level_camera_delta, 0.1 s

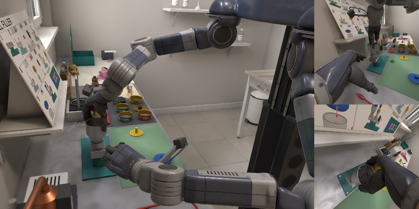R -190 415 755, -1 100 0, -77 0 64, 64, tips 14 8 124, 23 87 125, 6 87 125, -10 43 56, -22 42 51. L -59 444 585, -6 74 67, 81 42 -39, 96, tips 15 12 123, 21 -106 124, 4 -106 125, -13 -107 122, -28 -104 102. Base. Camera 619, 2 40 92, 100 -5 0

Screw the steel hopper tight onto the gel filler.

R500500500500503500485t505538492i499480498m500482496r500499500l501499501 L500500500 B500500500
